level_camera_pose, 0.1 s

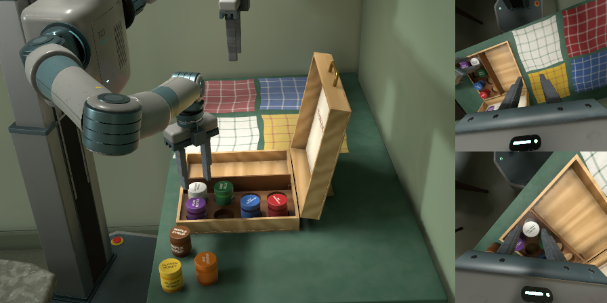R -127 861 1268, 0 100 0, 82 0 57, 55. L -14 643 1560, 0 100 -1, 19 1 98, 47. Base. Camera 1751, -3 52 85, 100 5 0
R468715567500600500582500557055 L496661640500600499519501598047 B500500500

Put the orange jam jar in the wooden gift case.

R469713561500600500582500557058
